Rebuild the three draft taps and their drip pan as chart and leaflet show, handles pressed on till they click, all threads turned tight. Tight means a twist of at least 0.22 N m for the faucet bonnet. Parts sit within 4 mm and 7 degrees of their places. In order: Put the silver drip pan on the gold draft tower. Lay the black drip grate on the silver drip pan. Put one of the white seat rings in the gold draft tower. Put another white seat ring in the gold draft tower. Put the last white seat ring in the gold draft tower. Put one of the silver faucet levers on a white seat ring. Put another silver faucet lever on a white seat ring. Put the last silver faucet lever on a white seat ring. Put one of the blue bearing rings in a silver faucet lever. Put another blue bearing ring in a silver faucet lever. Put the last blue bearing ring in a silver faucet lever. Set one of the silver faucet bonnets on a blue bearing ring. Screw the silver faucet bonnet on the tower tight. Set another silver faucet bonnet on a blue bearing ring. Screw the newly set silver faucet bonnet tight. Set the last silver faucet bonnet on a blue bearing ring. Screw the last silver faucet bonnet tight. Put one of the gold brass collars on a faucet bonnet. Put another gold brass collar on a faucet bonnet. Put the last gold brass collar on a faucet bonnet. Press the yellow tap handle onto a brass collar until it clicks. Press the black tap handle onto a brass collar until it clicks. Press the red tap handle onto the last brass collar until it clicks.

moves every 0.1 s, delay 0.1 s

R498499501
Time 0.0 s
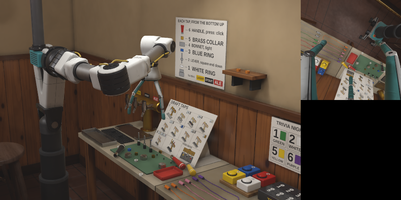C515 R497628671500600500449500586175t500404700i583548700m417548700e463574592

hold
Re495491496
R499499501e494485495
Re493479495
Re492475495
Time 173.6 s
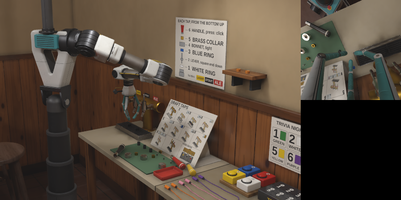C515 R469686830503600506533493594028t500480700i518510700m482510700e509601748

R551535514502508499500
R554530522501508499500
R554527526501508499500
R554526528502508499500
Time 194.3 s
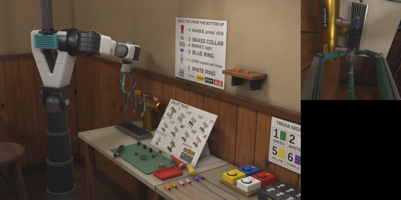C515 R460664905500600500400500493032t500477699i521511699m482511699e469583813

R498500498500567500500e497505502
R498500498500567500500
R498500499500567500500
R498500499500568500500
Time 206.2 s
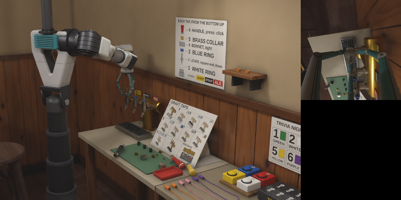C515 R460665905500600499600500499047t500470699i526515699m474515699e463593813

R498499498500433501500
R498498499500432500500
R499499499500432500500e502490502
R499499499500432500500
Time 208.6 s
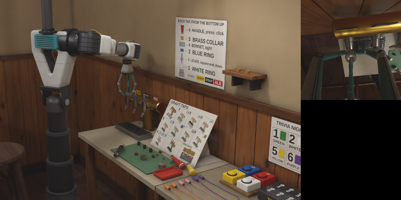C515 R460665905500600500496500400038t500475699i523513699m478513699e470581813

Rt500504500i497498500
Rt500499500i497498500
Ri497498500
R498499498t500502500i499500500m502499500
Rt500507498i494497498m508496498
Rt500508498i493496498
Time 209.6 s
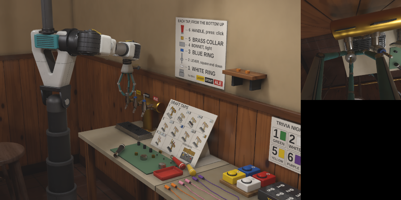C515 R460665905500600500478500402033t500478699i519510699m479514699e470580813

R498499499500567500500m510491497e497503501
R498498499500567500500t500511497i485493495m512490496
R498498499500568500500t500512497i483493495m513489495
R498499499500568500500t500513497i482492494m514489495
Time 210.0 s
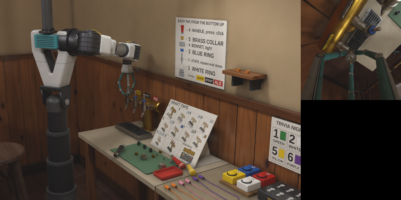C515 R460665905500600500416500446032t500478699i519510699m480513699e470582813

R498499500500568500500
R498499500499568499500e493503502
R498499500499568500500m514488495
R499498500500567500500
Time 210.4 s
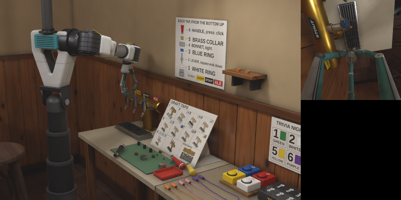C515 R460665904500600500403500524032t500478699i519510699m480513699e469584813

R499499500500567499500
R499499500500568499500e495504501
R499499500500568499500
R500499500500568500500
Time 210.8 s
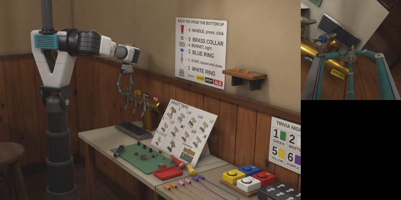C515 R460665905500600499449500586032t500478699i519510699m480512699e468586813

R500499500500568500500
R500499500500568500500
R500499500500568499500e495505501
R501499499500568499500t500514496i482493494m514491495
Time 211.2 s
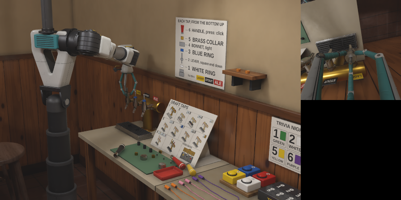C515 R460665905499600500527501596032t500478699i519510699m479512699e467588813

R501499499500568499500
R501499499500568499500
R501499499500568500500
R501499498500568500500e495506501
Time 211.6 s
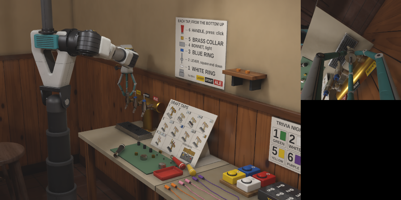C515 R460665905500600500588500547032t500478699i519511699m479512699e466591813

R500499498500568499500
R500499498500568499500
R500499498499568499500
R500499498499567500500e490506501
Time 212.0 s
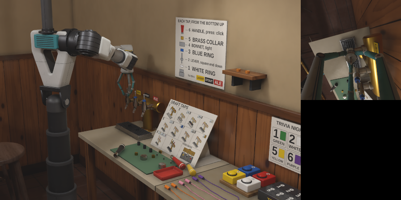C515 R460665905500600500595500469032t500478699i519511699m479512699e464593812

R500499498500555499500t500507498i491496498m507495498
R499499497500534499500t500499500i500499500m501500500
Ri501501500m499500500
Rt500499500i501502500m499501500
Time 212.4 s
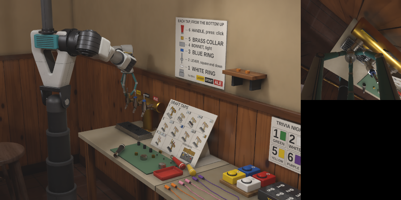C515 R460665905500600500563500422034t500476699i520510699m479512699e462596812

R499499499500501500500t500499500i501502500m498501500
Rt500498500i502502500m497501500
Rt500495500i504503500m497502500
Rt500495500i504503500
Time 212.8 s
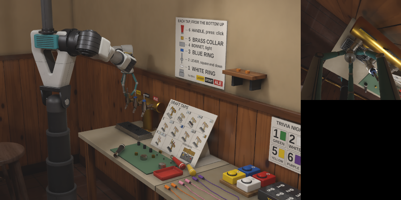C515 R460665905500600500561500421040t500473699i522512699m476513699e462596812

Rt500497500
hold
R498498499t500501500i501500500
Rm499500500
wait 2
R498499499500477500500
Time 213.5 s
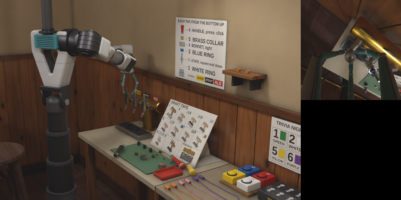C515 R460665905500600500561500421046t500470700i526515699m474515699e462596812

R498499499500455500500
R499498499500438500500e506488502
R499498499500433500500
R499499499500431500500
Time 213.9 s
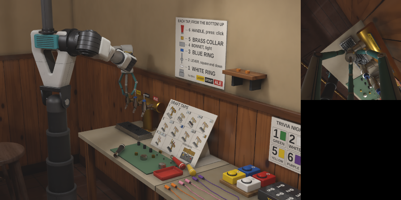C515 R460665905500600500588500452047t500470700i526515699m474515699e463595813

R498499499500431500500
R498499499500431500500
R498498499500431501500e504489502
R499498499500431501500
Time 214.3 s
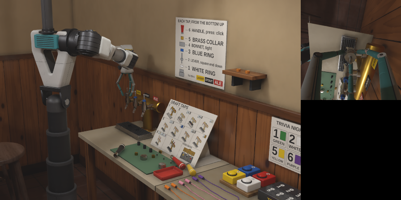C515 R460665905500600500595500531047t500470700i526515699m474515699e465592813

R499498499500431500500
R499499498500431500500
R498498499500431500500e502491502
R499499499500431500500
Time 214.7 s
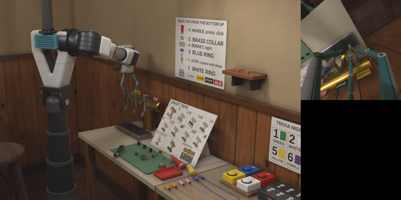C515 R460665905500600500542500591047t500470700i526515699m474515699e467589813

R498499499500431500500
R498499499500431501500
R498498499500431501500e500491503
R499498499500431500500
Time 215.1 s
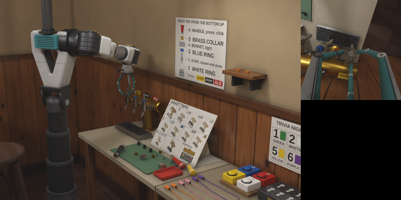C515 R460665905500600500462500593047t500470700i526515699m474515699e468587813

R499499499500431500500
R499499499500431500500
R498498499500431500500
R498498499501431500500e501493502
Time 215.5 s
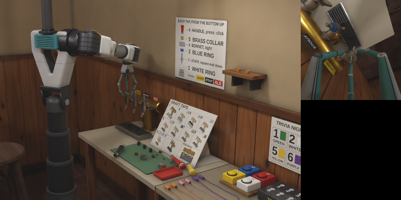C515 R460665905500600499406500535047t500470700i526515699m474515699e469584813

R498498499500431500500
R499499499500431500500
R499499499500430500500t500503500i498499500m502499500
R498499499500430500500t500505500i496498500m504498500
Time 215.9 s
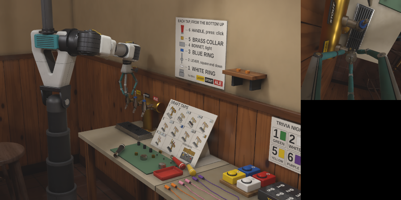C515 R460665905500600499410500456047t500470700i526515699m474515699e469582813

R499498499501434500500t500505500e501496501
R499498499501454500500t500505500i496498500m504498500
R499498499500476500500t500505500i496498500m503498500
Rt500505500m500501500
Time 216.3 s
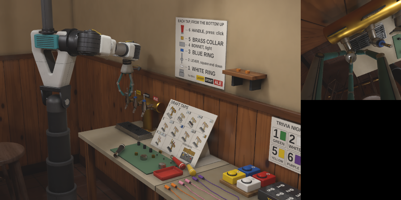C515 R460665905500600500465500406037t500476699i522513699m477513699e470581813

Rt500500499i496498500m499501500
Rt500506498i494496498m507496498
Rt500518494i480488492m522487492
Rt500520494i478487491m524486492
R498499499t500523492i474485489m526485490
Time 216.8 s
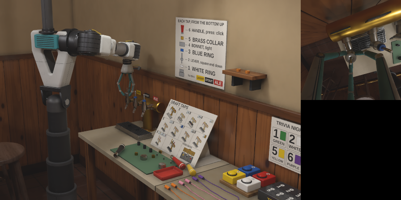C515 R460665905500600499472499404032t500478699i518511699m479512699e469581814

R498499499500511500500t500524492i472484488m527483489
R498499498500532500500
R498499498500551500500e498502501
R498499498500561500500
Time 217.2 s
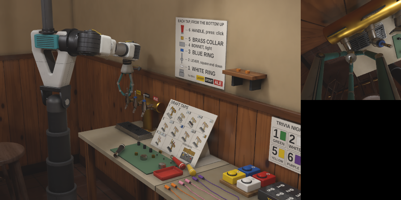C515 R460665905500600499452499412031t500479699i519510699m480512699e469581814

R498499499500564499500t500526491i468482486m530481487
R498499499500565499500t500525491i470483487m528481488
R498499499500565499500t500524492
R498499500500565500500t500527490i466481484m532479485e496503501
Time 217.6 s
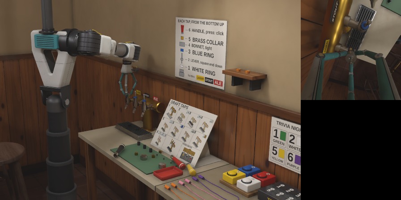C515 R460665905500600500405500469031t500479698i518511699m480512699e469582813

R498499500500565500500t500531489i463479482m536477483
R499499500500565500500t500532488i461478481m538476482
R499499500500565500500i460478480m537476482
R499499500500565499500
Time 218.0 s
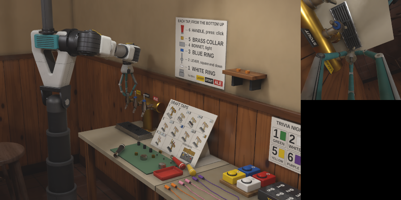C515 R460665905499600500410500544030t500480698i519510699m481512698e469584813

R499499500500565499500e495504502
R499499500500565499500
R500499500500566500500
R500499500500566500500m536475482
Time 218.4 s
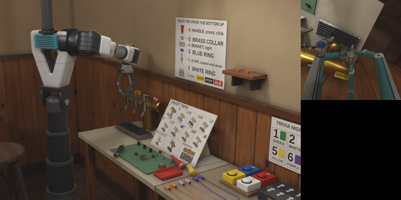C515 R460666905500600500466500594030t500479698i519510699m481513698e468586813

R500499500500566500500e495506501
R499499500500565499500i458481481m534473483
R499499500500554499500
R500499500500533499500i456488480m530467482
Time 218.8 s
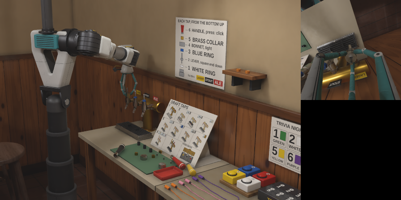C515 R460666905500600500541500591030t500479698i521503698m485518698e467589813

R501498500500515500500i455493481m526462482
Ri454496481m524460482
Rt501532488i453497481m523459482
Rt501532488i453498481m523458482
